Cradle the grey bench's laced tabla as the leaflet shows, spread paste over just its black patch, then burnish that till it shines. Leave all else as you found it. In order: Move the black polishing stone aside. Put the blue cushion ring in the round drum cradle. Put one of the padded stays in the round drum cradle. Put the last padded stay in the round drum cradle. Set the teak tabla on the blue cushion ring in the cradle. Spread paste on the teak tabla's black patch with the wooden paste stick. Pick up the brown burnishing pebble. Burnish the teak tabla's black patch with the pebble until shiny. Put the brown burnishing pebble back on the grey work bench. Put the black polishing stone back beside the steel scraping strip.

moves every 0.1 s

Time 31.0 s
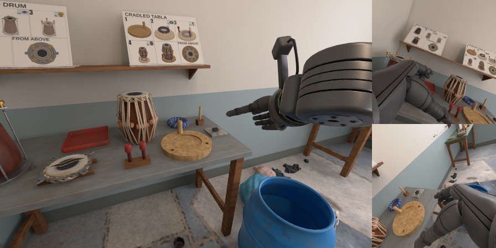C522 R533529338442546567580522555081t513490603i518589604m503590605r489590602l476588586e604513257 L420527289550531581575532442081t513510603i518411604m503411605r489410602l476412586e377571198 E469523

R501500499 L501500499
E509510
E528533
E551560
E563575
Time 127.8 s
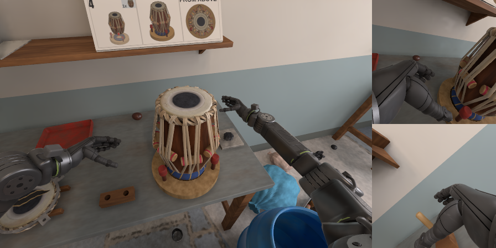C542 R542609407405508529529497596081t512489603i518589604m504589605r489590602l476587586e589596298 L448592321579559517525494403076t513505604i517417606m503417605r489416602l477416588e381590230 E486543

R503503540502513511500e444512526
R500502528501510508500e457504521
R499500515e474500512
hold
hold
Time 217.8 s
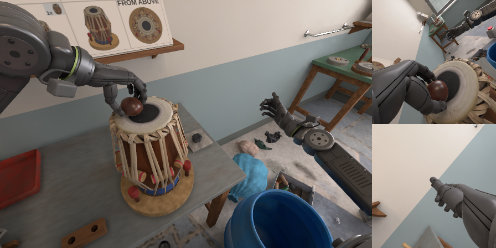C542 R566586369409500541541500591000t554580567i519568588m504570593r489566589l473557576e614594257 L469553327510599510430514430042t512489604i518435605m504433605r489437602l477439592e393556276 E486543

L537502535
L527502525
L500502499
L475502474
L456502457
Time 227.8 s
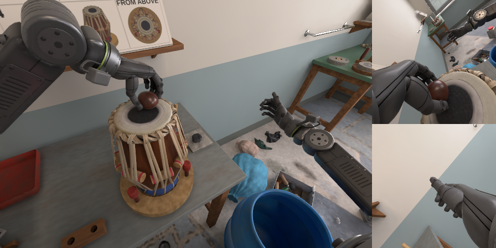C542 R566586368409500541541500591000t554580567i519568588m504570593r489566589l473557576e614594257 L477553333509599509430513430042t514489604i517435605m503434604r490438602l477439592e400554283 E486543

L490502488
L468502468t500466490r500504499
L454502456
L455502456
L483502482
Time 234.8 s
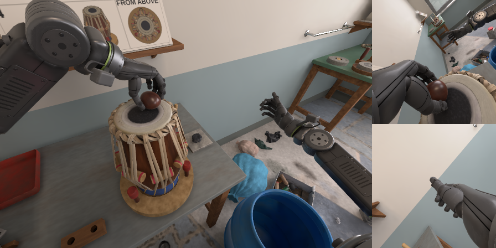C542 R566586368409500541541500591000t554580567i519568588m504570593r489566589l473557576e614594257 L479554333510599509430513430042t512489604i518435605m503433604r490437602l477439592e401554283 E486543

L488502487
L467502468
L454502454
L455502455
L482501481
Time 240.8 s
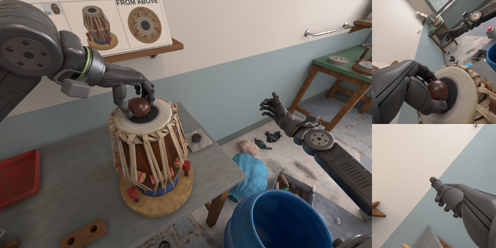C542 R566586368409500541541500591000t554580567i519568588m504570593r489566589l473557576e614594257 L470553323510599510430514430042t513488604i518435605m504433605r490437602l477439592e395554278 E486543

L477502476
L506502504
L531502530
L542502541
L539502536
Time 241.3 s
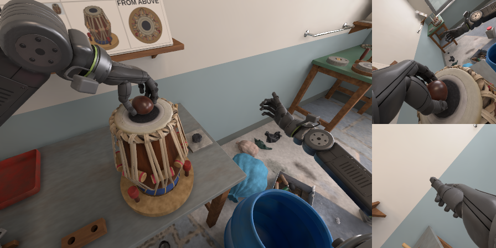C542 R566586369409500541541500591000t554580567i519568588m504570593r489566589l473557576e614594257 L474554327510599509430513430042t513489604i518435605m504433605r490437602l477439592e397554280 E486543

L525502522
L498502495
L472501472
L455502456
L453502454
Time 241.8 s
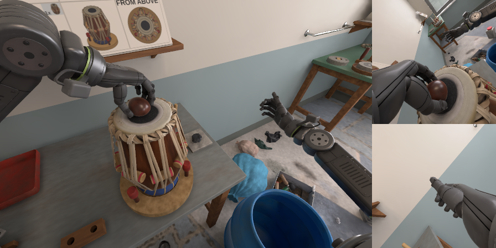C542 R566586368409500541541500591000t554580567i519568588m504570593r489566589l473557576e614594257 L470553323510599510430514430042t513488604i518435605m504433605r490437602l477439592e395554278 E486543

L476502476
L505502504
L530502529
L542502540
L539502536
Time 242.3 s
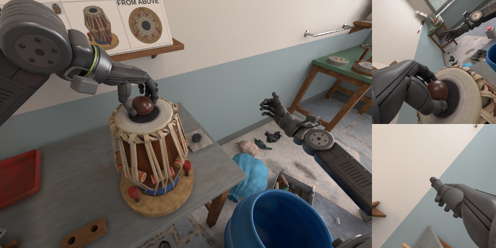C542 R566586369409500541541500591000t554580567i519568588m504570593r489566589l473557576e614594257 L476554329509599508430513430042t513488604i518435605m504433605r490437602l477439592e396554280 E486543

L526502523
L499501496
L473501473
L455502456
L453502454
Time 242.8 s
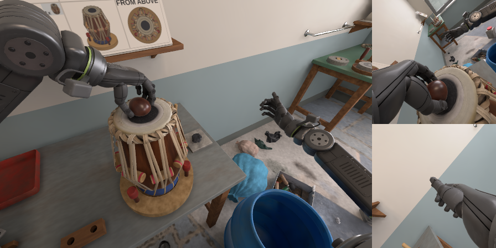C542 R566586368409500541541500591000t554580567i519568588m504570593r489566589l473557576e614594257 L471553323510599510430514430042t513488604i518435605m504433605r490437602l477439592e395554278 E486543

L475502475
L504502502
L529502528
L541502540
L539502537
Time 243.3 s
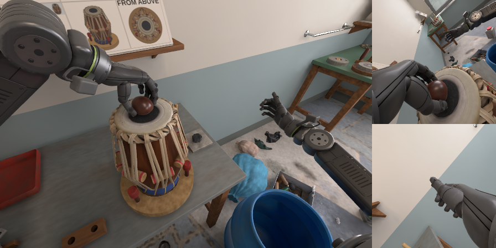C542 R566586369409500541541500591000t554580567i519568588m504570593r489566589l473557576e614594257 L476554328510599508430513430042t513489604i518435605m504433605r490437602l477439592e396554280 E486543

L527502524
L500501497
L474501473
L456502456
L453502454
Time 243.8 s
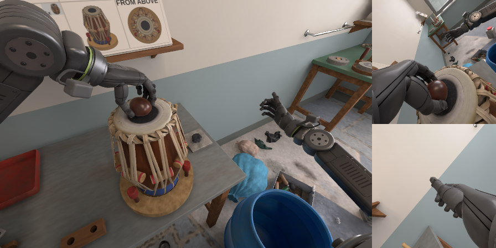C542 R566586368409500541541500591000t554580567i519568588m504570593r489566589l473557576e614594257 L471553323510599510430514430042t513488604i518435605m504433605r490437602l477439592e395554278 E486543

L474502475
L502502502
L528502527
L541502539
L540502537
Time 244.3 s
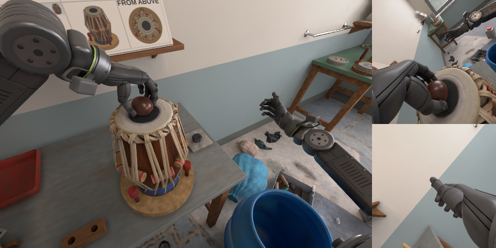C542 R566586369409500541541500591000t554580567i519568588m504570593r489566589l473557576e614594257 L476554328510599508430513430042t513488604i518435605m504433605r490437602l477439592e396554280 E486543

L528502525
L501501498
L474501473
L456501456
L453502454
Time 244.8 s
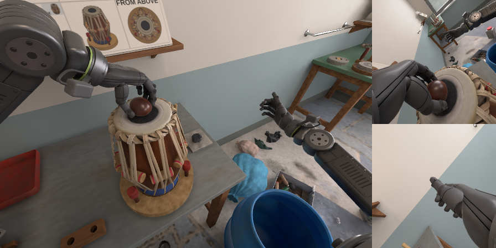C542 R566586368409500541541500591000t554580567i519568588m504570593r489566589l473557576e614594257 L473553325510599510430514430042t513488604i518435605m504433605r490437602l477439592e395554278 E486543

L474502474t501467490m500513496
L502502501
L527502526
L540502539
L540502537
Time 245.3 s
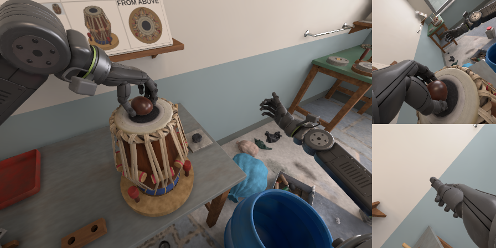C542 R566586369409500541541500591000t554580567i519568588m504570593r489566589l473557576e614594257 L476554328510599509430513430042t513489604i518435605m503433605r490437602l477439592e396554280 E486543

L529502525
L502502499
L475502475
L456502457
L453502453
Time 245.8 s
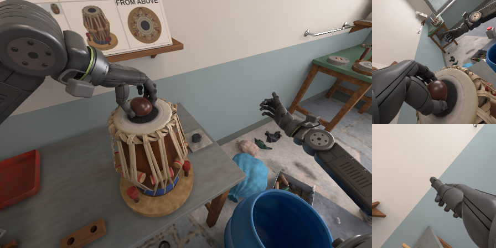C542 R566586368409500541541500591000t554580567i519568588m504570593r489566589l473557576e614594257 L471554323510599510430514430042t513489604i518435605m503433605r490437602l477439592e395554279 E486543

L474502473
L501501500
L527502526
L540502539
L540502537
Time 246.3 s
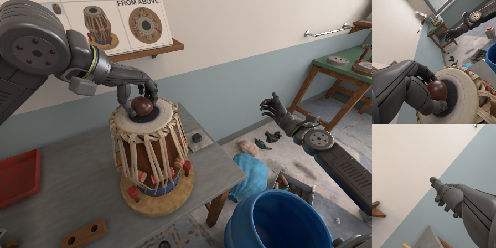C542 R566586369409500541541500591000t554580567i519568588m504570593r489566589l473557576e614594257 L476554328510599509430513430042t513489604i518435605m503433604r490437602l477439592e396554280 E486543

L529502526
L502502500
L476502475
L457502457
L453502453
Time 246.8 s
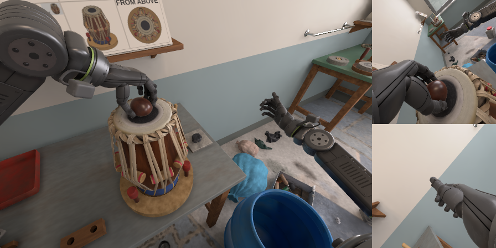C542 R566586368409500541541500591000t554580567i519568588m504570593r489566589l473557576e614594257 L472554323510599510430514430042t513489604i518435605m503433604r490437602l477439592e395554279 E486543

L473501473
L500502499t500467490
L526502525
L540502538
L540502538
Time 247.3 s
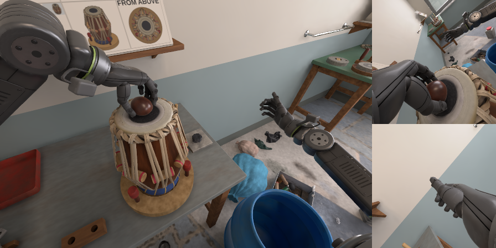C542 R566586369409500541541500591000t554580567i519568588m504570593r489566589l473557576e614594257 L476554328510599509430513430042t511489604i518436605m503433604r490437602l477439592e396554279 E486543

L530502527
L503502501
L479502478
L473501473
L481502481
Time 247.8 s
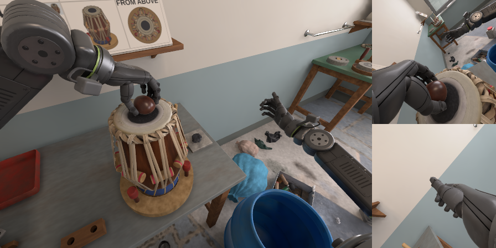C542 R566586368409500541541500591000t554580567i519568588m504570593r489566589l473557576e614594257 L475553326510599510430514430042t511489604i518435605m503433604r490436602l477439592e397554280 E486543

hold
Lt503467491
hold
Le497498498
L499501498
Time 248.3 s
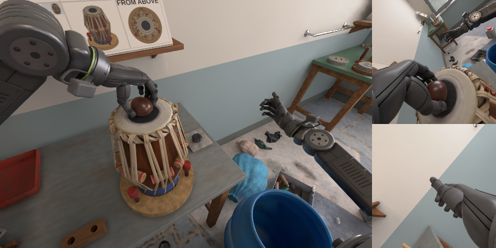C542 R566586368409500541541500591000t554580567i519568588m504570593r489566589l473557576e614594257 L474553325510599509430513430042t511489604i518435605m503433604r490436602l477439592e396554279 E486543

L499500498t502474495i499513498m501510498r500503500e497493497
Lt501491499i500504499m500503499r500501500e498494498
Lt500501500i500499500m500499500r500499500l500499500
Lt500501500i500499500m500499500l500498500
Lt500502500i500498500m500498500r500498500l500497500
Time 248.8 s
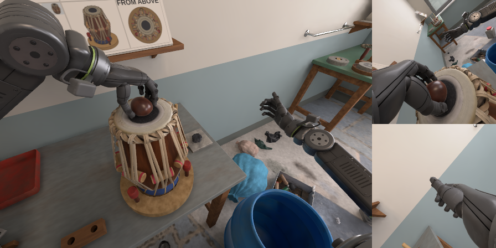C542 R566586368409500541541500591000t554580567i519568588m504570593r489566589l473557576e614594257 L474554325509599509430513430046t511491604i518433605m503431604r489435602l477437592e395552278 E486543

L499500499t500502500i500498500m500498500r500497500l500497500
Lt500506499i500495500m500494500r500494500l500493500
Lt501506500i500494500m500494501r500492500l500489500
Lt501503500m500496501r500494500
Lt501500501m500500501
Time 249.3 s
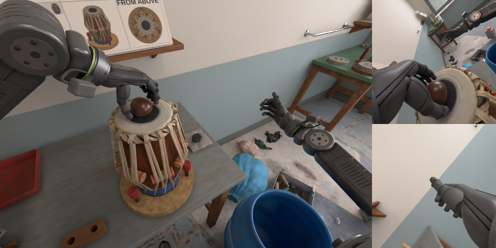C542 R566586368409500541541500591000t554580567i519568588m504570593r489566589l473557576e614594257 L474554325509599509430513430058t512496604i518427605m503425605r489427602l477425592e395552278 E486543

Lt501498500
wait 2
L497499500501500500500
L496498500e496495496
L496498500501500499500
hold
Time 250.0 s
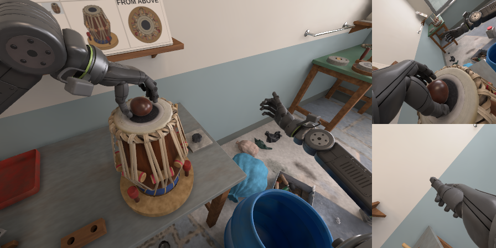C542 R566586368409500541541500591000t554580567i519568588m504570593r489566589l473557576e614593257 L473553326510599510430514430056t513495604i518427605m503426606r489427602l477425592e394550277 E486543

hold
hold
Lt500496500i500503500m500503499r500503500l500503500
Lt500493500i500505500m500505499r500505500l500505500
Li500505500m500505500r500505500l500505500
Lt500494500i500505500m500505500r500505500l500505500
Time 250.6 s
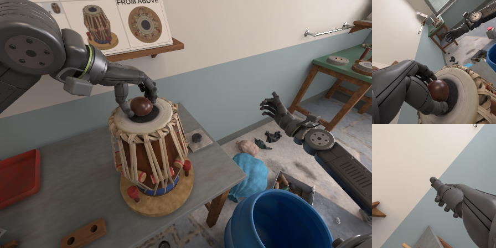C542 R566586368409500541541500591000t554580567i519568588m504570593r489566589l473557576e614593257 L473553326510599510430514430047t513490604i518431605m503431605r489431602l477430592e394550277 E486543

Lt500501500i500505500m500505500r500505500l500505500
Lt500495500i500503500m500501500r500505500
Lt501482497i500508499m501504499
Lt502469493i499513498m501506499
Lt503466491i499516497m501508498
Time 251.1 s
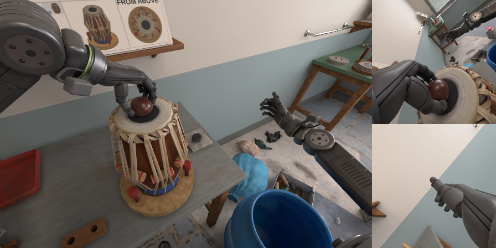C542 R566586368409500541541500591000t554580567i519568588m504570593r489566589l473557576e614593257 L473553326510599510430514430043t513487604i518433605m503431605r489436602l477435592e394550277 E486543

Lt502467491i499519497m500511498r500505499l500501500
Li499519496m500512497l500503500
Lt502468490
hold
hold
hold
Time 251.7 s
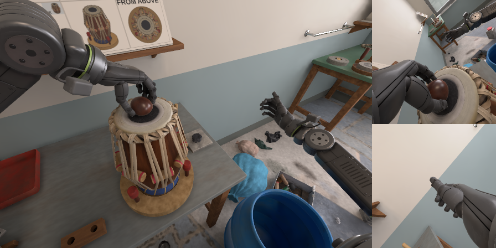C542 R566586368409500541541500591000t554580567i519568588m504570593r489566589l473557576e614593257 L473553326510599510430514430042t514487605i517433605m503432605r489437602l477437592e394550277 E486543

L499501499
L499502499
hold
L499503499
hold
L491502490
L475502474t500468490m501511498
L474502472
L490502488500499501500
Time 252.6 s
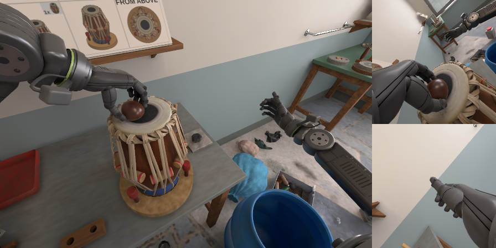C542 R566586368409500541541500591000t554580567i519568588m504570593r489566589l473557576e614593257 L468553320510599511430515430042t513486604i517432605m503431605r489437602l477437592e388552271 E486543

L514502513
L535502534
L542503540
L537503534
L516503513
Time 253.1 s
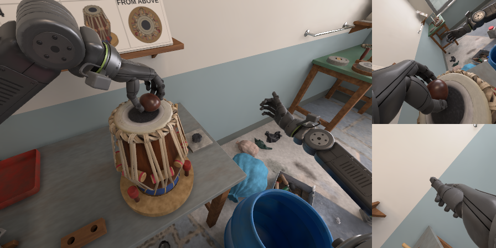C542 R566586369409500541541500591000t554580567i519568588m504570593r489566589l473557576e614593257 L479553331509599509430513430042t513487604i517433605m503432605r489437602l477437592e399550282 E486543

L487502486
L464502465
L451502453
L462502462
L487502486
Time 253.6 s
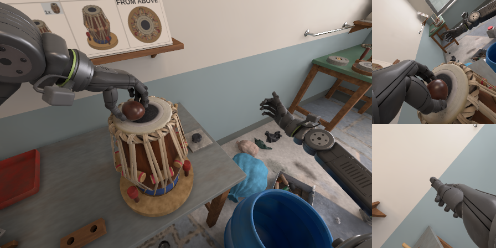C542 R566586368409500541541500591000t554580567i519568588m504570593r489566589l473557576e614593257 L468553320510599511431515430042t513487604i517433605m503431605r489437602l477437592e389552272 E486543

L515502514
L536502535
L541503540
L536503534
L515503513
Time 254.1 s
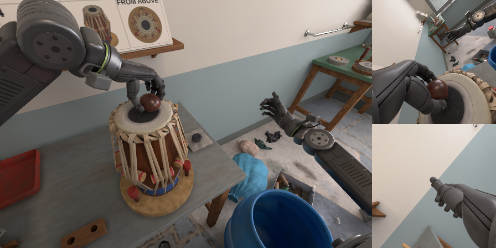C542 R566586369409500541541500591000t554580567i519568588m504570593r489566589l473557576e614593257 L479553331509599510430513430042t512487604i517433605m503432605r489437602l477437592e399550282 E486543

L487502485
L464502464
L451503453
L462502463
L488503488
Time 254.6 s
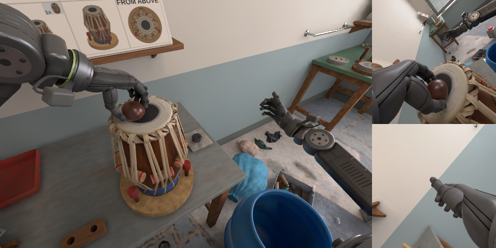C542 R566586368409500541541500591000t554580567i519568588m504570593r489566589l473557576e614593257 L469553321510599511431515430042t512487604i517433605m503431605r489437602l477437592e389553272 E486543

L516503515
L536503535
L541503540
L536503534
L515503513
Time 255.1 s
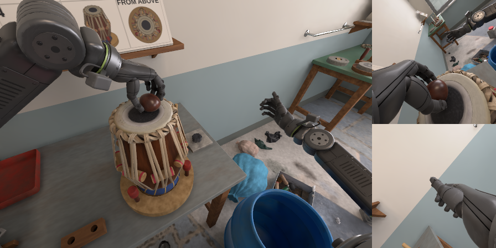C542 R566586369409500541541500591000t554580567i519568588m504570593r489566589l473557576e614593257 L479553331509599510430513430042t512487604i517433605m503432605r489437602l477437592e400551283 E486543

L487502485
L464502464
L451502452
L462502463
L489503488
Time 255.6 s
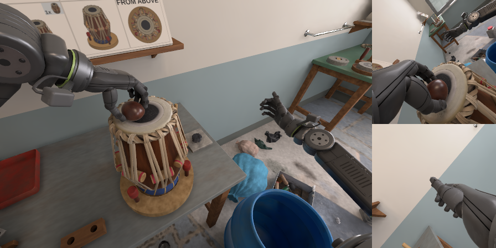C542 R566586368409500541541500591000t554580567i519568588m504570593r489566589l473557576e614593257 L468553319510599511431515430042t512487604i517433605m503431605r489437602l477437592e389553273 E486543

L517502516
L537502536
L541503540
L535503532
L513502510
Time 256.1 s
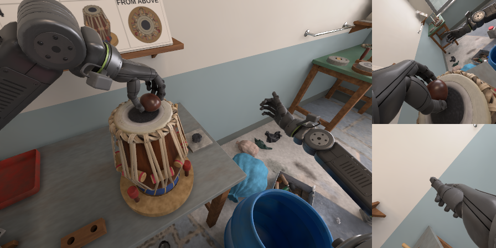C542 R566586369409500541541500591000t554580567i519568588m504570593r489566589l473557576e614593257 L478553329509599510430513430042t512487604i517433605m503432605r489437602l477437592e400551283 E486543

L485502484
L463502464
L451503453
L465503465
L496502495
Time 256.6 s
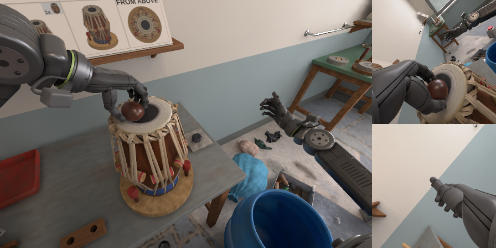C542 R566586368409500541541500591000t554580567i519568588m504570593r489566589l473557576e614593257 L468553319510599511431515430042t512487604i517433605m503431605r489437602l477437592e390554273 E486543

L517502516
L519502518
hold
Lt503467490i500518497r502504500
hold
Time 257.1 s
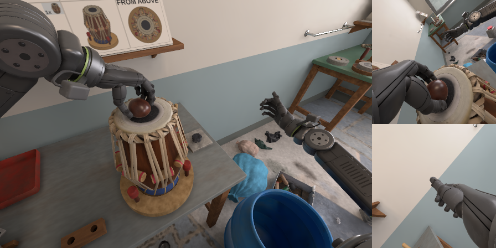C542 R566586369409500541541500591000t554580567i519568588m504570593r489566589l473557576e614593257 L472553324509599510430514430042t512487604i517433605m503432605r489437602l477437592e394553278 E486543

hold
L492503490500501500500
L476503474
L478503475
L498503496499501500500
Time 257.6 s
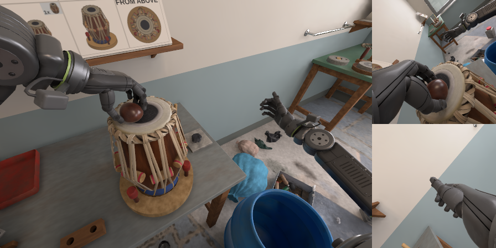C542 R566586368409500541541500591000t554580567i519568588m504570593r489566589l473557576e614593257 L467553318510599511430515430042t513486604i518433605m503431605r490436602l477437592e389554272 E486543

L524503523
L542503541
L542503540
L529503525
L503502501
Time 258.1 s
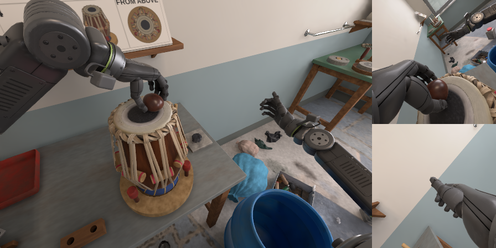C542 R566586368409500541541500591000t554580567i519568588m504570593r489566589l473557576e614593257 L480553330510599509429513431042t513487604i518433605m503432605r490436602l477437592e401552283 E486543

L478502478
L460503461
L450504452
L466503467
L498503498
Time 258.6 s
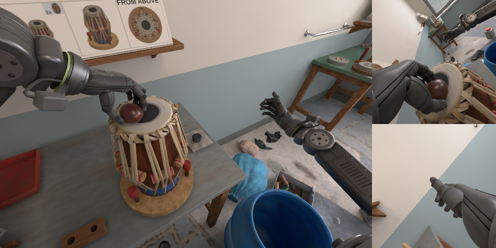C542 R566586369409500541541500591000t554580567i519568588m504570593r489566589l473557576e614593257 L468553318511599511430515431042t513487604i518433605m503431605r490436602l477437592e389555273 E486543

L529503527
L545503544
L542503539
L525504522
L500502498
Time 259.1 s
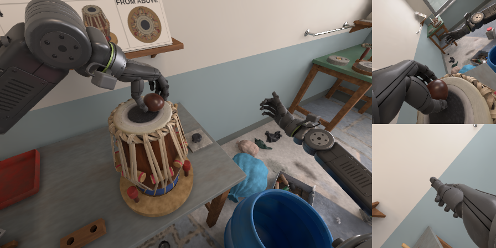C542 R566586368409500541541500591000t554580567i519568588m504570593r489566589l473557576e614593257 L480553330510599509429513431042t513487604i518433605m503432605r490436602l477437592e401553284 E486543

L476503476
L460503461
L452504454
L468503469
L500503499
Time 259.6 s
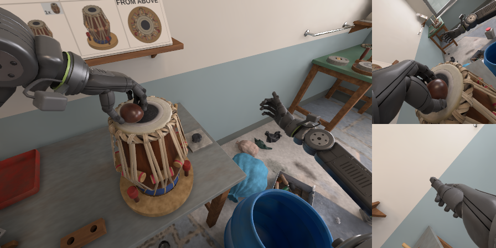C542 R566586368409500541541500591000t554580567i519568588m504570593r489566589l473557576e614593257 L468553318511599511430515431042t513486604i518432605m503431605r490436603l477437592e389555273 E486543

L529503528
L546504544
L541503539
L523503520
L497503496
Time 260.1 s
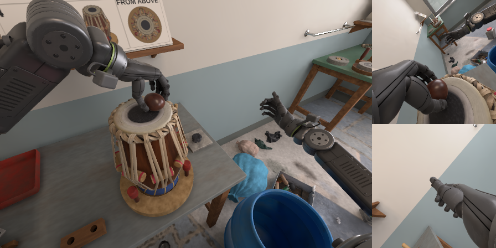C542 R566586369409500541541500591000t554580567i519568588m504570593r489566589l473557576e614593257 L481553330510599509429513431042t513487604i518433605m503431605r490436603l477437592e402553284 E486543

L473503474
L459503461
L455503456
L472503473
L503503502
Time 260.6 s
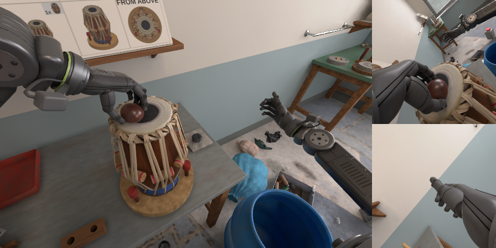C542 R566586368409500541541500591000t554580567i519568588m504570593r489566589l473557576e614593257 L469553319511599511430515431042t513486604i518432605m503431605r490436603l477437592e390555273 E486543

L531503529
L547503545
L540504538
L519504517
L492503491
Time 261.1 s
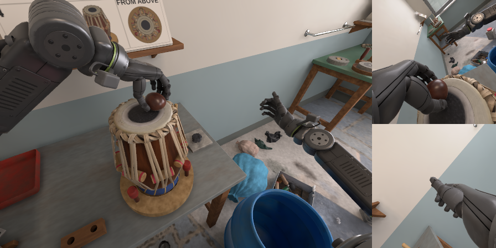C542 R566586369409500541541500591000t554580567i519568588m504570593r489566589l473557576e614593257 L481553330510599509429513431042t513487604i518433605m503431605r490436603l477437592e402553284 E486543

L470503470
L459503460
L459503460
L478503478t502469490i499520496m500513497r500506499
L507503507
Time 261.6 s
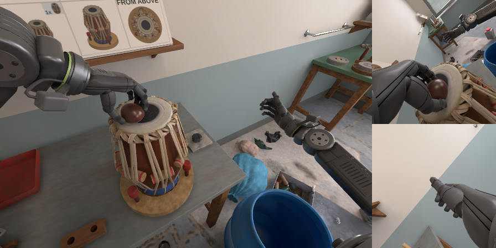C542 R566586369409500541541500591000t554580567i519568588m504570593r489566589l473557576e614593257 L469553318511599511430515431042t514486604i518432605m503431605r490436603l477437592e390555274 E486543

L532503531
L546503545
L538504536
L515503513t501466490i499517497m501510498
L487503486
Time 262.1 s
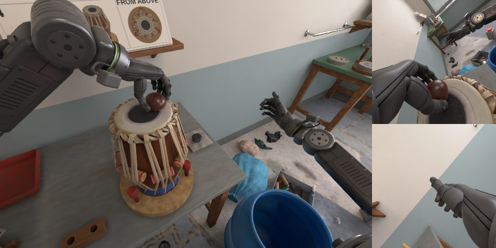C542 R566586369409500541541500591000t554580567i519568588m504570593r489566589l473557576e614593257 L481553330510599509429513431042t514488604i518434605m502433605r489438602l477437592e402553284 E486543

L466503466
L459503459t501468490i499519496
L464502464
L485502485
L513503512
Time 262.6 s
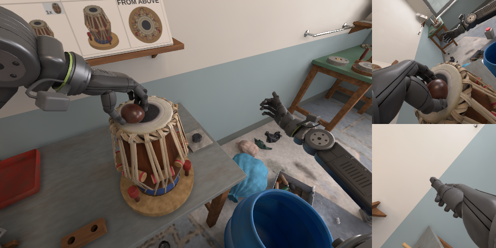C542 R566586369409500541541500591000t554580567i519568588m504570593r489566589l473557576e614593258 L469553318511599511430515431042t514486604i518433605m503431605r489437602l477437592e391555274 E486543

L535503534
L547503546
L536504534
L509503507t500467490r501505499
L480503479
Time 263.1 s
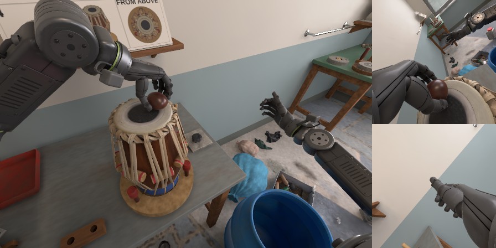C542 R566586369409500541541500591000t554580567i519568588m504570593r489566589l473557576e614593257 L482553331510599509429513431042t514487604i518433605m503432605r489437602l477437592e402553285 E486543

L461503461
L458503459
L468503469
L491503491t499468490m501512497
L518503517
